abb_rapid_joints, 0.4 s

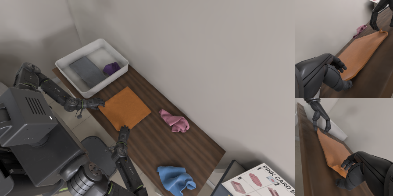R joints 24 66 -77 139 -15 -41 66, 338 -104 823, 27 22 -94, 74 58 35, 34, tips 13 17 104, 18 63 105, 3 63 105, -11 63 102, -23 65 92. L joints 29 67 -86 142 -27 -56 86, 342 136 824, 33 -17 -93, -87 34 -37, 32, tips 12 -17 105, 17 -61 106, 3 -61 105, -10 -62 102, -23 -64 92. Torso joints 707. Base. Camera 188 -304 1828, 40 24 -89, 70 -70 13
T_ROB_R: MoveAbsJ [24.3,65.6,-77.0,139.3,-14.8,-40.8,66.1], vmax, fine, tool0;
T_ROB_R: g_MoveTo 33.6;
T_ROB_R: Set_thumb [12.5,16.7,104.0];
T_ROB_R: Set_index [17.9,62.9,105.1];
T_ROB_R: Set_middle [3.2,62.9,104.8];
T_ROB_R: Set_ring [-10.7,63.2,102.3];
T_ROB_R: Set_little [-23.1,64.8,91.8];
T_ROB_L: MoveAbsJ [28.5,67.1,-86.3,141.5,-27.5,-55.7,86.0], vmax, fine, tool0;
T_ROB_L: g_MoveTo 31.6;
T_ROB_L: Set_thumb [12.2,-17.1,104.5];
T_ROB_L: Set_index [17.3,-61.2,105.6];
T_ROB_L: Set_middle [3.2,-61.5,105.2];
T_ROB_L: Set_ring [-10.4,-61.9,102.3];
T_ROB_L: Set_little [-23.3,-63.7,92.0];
Set_torso [707.4];
Set_base [0.0,0.0,0.0];

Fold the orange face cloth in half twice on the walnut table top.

T_ROB_R: MoveAbsJ [24.2,65.9,-77.0,139.5,-14.7,-40.8,66.1], vmax, fine, tool0;
T_ROB_R: g_MoveTo 38.5;
T_ROB_R: Set_thumb [12.6,13.5,104.0];
T_ROB_R: Set_index [17.9,65.0,105.1];
T_ROB_R: Set_middle [3.2,64.9,104.8];
T_ROB_R: Set_ring [-10.7,65.3,102.3];
T_ROB_R: Set_little [-23.1,66.9,91.8];
T_ROB_L: MoveAbsJ [28.6,67.4,-86.4,141.8,-27.0,-55.5,85.4], vmax, fine, tool0;
T_ROB_L: g_MoveTo 37.8;
T_ROB_L: Set_thumb [12.3,-13.9,104.5];
T_ROB_L: Set_index [17.3,-64.8,105.6];
T_ROB_L: Set_middle [3.2,-64.8,105.2];
T_ROB_L: Set_ring [-10.4,-65.3,102.3];
T_ROB_L: Set_little [-23.3,-66.4,92.0];
Set_base [0.0,-0.1,0.0];
